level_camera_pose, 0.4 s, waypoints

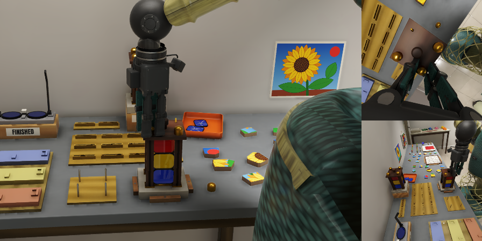R -51 451 1012, 0 100 0, 37 0 -93, 24. Base. Camera 1426, 1 40 92, 100 -3 0
R487613503500600500537500407024 B500500500

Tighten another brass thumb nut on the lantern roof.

R487608503500600500551500414025
